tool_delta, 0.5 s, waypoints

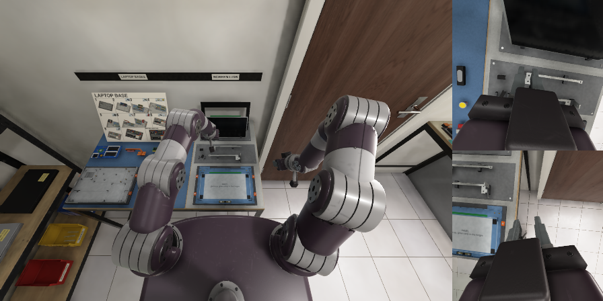R 257 704 420, -12 85 51, 97 -1 25, 30. L -86 770 624, 1 90 44, 100 0 -2, 16. Base. Head 0 55. Camera 851, 0 82 57, 100 0 0

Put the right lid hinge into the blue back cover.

R500499500 L479491522500500500501 B500500500
